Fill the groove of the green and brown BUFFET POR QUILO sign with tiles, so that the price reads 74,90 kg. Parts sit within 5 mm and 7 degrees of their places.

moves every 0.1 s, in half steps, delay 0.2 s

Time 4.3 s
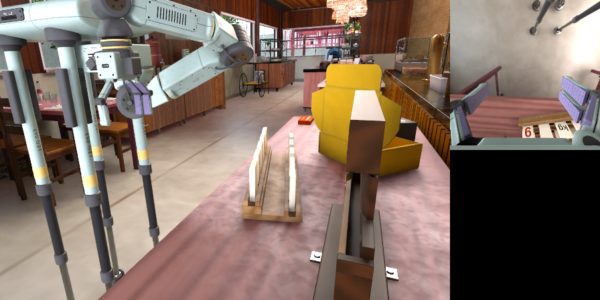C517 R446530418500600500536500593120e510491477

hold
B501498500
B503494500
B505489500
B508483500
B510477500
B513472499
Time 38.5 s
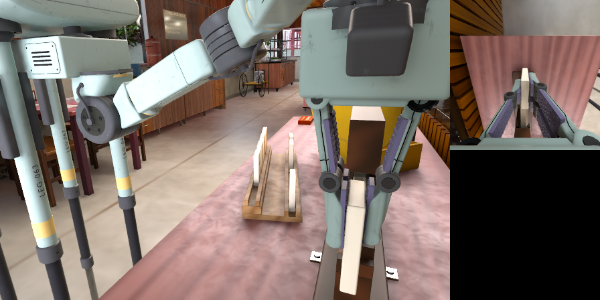C517 R529529302500600500408500540011e508492386

R517502535e513494537
R518502536e510492534
R517500533
R516500530
R515500525
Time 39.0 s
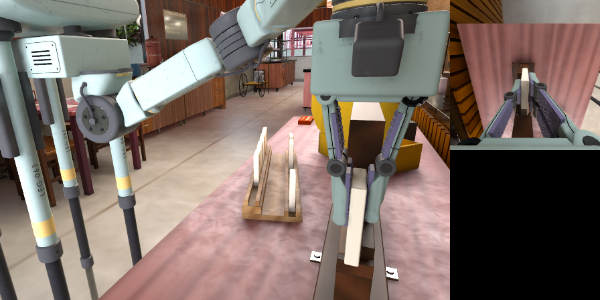C517 R533530311500600500408500540011e511491395

R511500519
R506504512
R505508504
R502512501
R500514500
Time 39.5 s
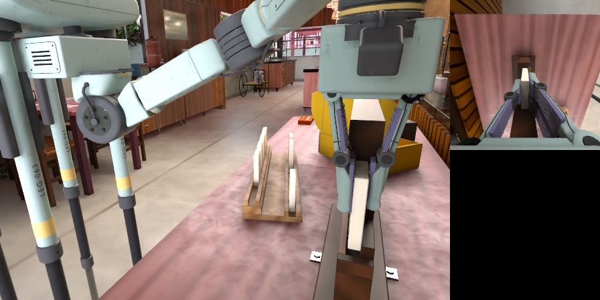C517 R536530316500600500408500540011e513491401

R500516500
R500514500
R498512499
R498508499
hold
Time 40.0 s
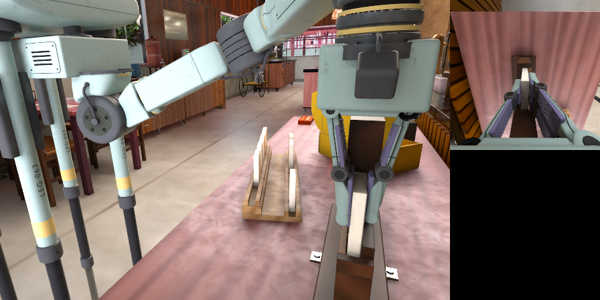C517 R536534317500600500408500540011e514493402

R500500500
hold
hold
R500500500500500500527
hold
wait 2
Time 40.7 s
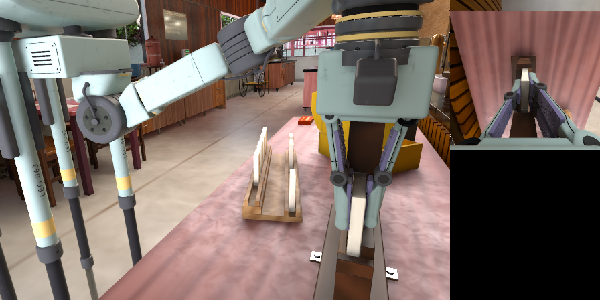C517 R536535317500600500408500540013e515493402

hold
hold
R500492500
R499480497
R497460496
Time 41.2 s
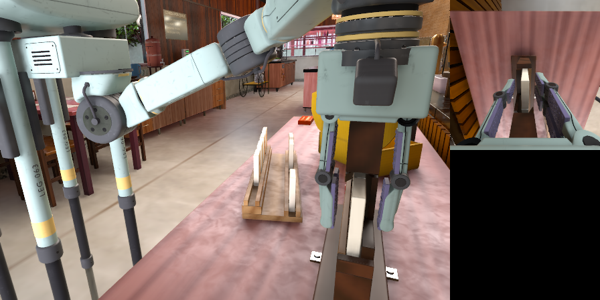C517 R536535317500600500408500540038e515493402

R495438496e481470484
R481438502500506500500e481468498
R456452517500518500500e490472520
R439474539500532500500e502482550
R435492560500544500500e511490574
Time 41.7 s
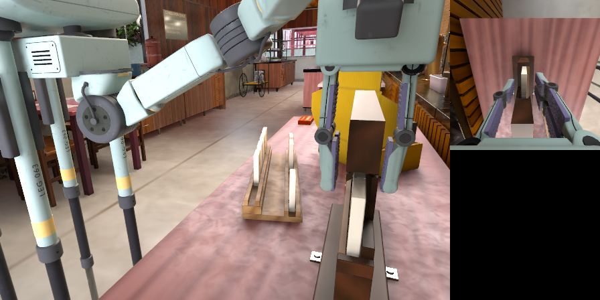C517 R534523316500600500409500541038e511488400

R443504581500552500500
R465512596502556501500
R488516603501556503500
R504518606501556503500
R514516609501558503500e507536597
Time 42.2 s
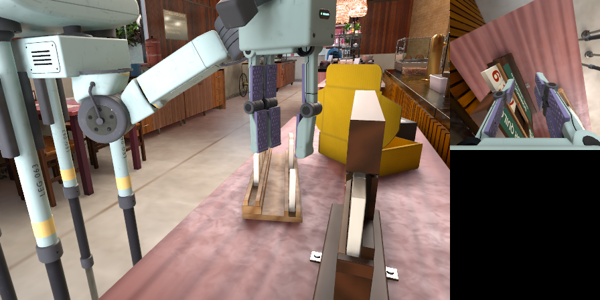C517 R519521333501600500433501574038e514486420

R518514604502556501500e500536591
R522512606502556501500e490526595
R525510603502556501500e476510595
R526510606502558501500e465500596
R527510604502556501500e457498593
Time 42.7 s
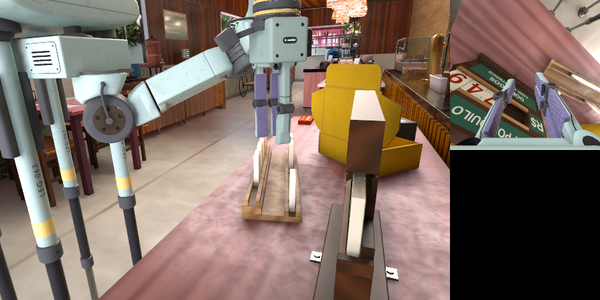C517 R523524362500600499479501598038e515495446

R528510603502554501500e455500585
R528510603502556501500e450500580
R527508600502556501500e446496574
R527510600501556498500e450506567
R528510603501556498500e450510562
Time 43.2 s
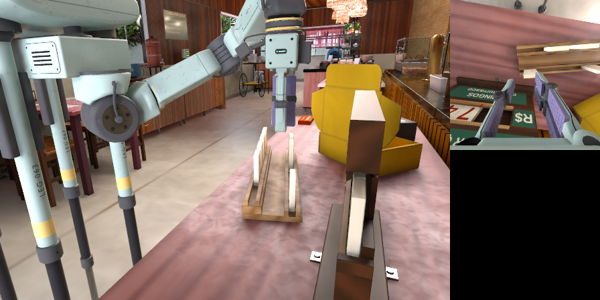C517 R530527390500600500532501595038e503496471

R528510603502556501500e448508557
R527512604502558501500e444500551
R527512600500556500500e442496545
R527510600501556498500e450502540
R526510602503556499500e454504535
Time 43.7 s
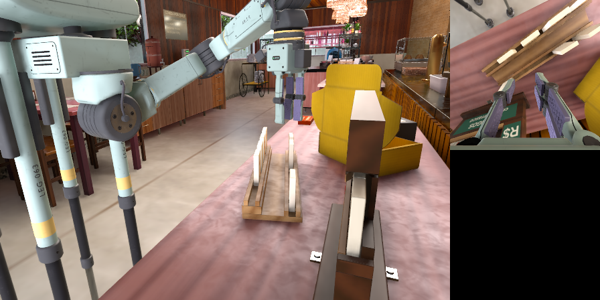C517 R538530418499600500575501566038e489498488

R526514602503556499500e459506529
R528516603500556500500e459502525
R527522600500558500500e465508523
R526530597501558498500e472518522
R525542586501550498500e474510516
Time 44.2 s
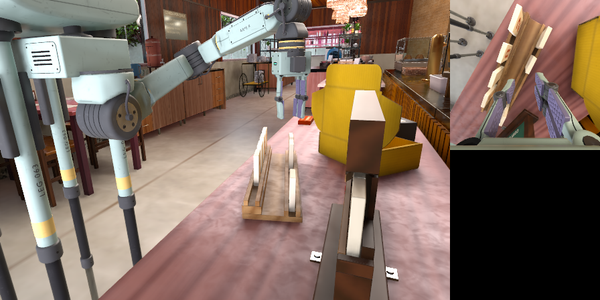C517 R545534446499600500598501520038e476499498

R521550568503534499500e480510513
R514548549503520499500e489520513
R507540526501510498500e492524512
R503524508e497514505
R500508500e499504502
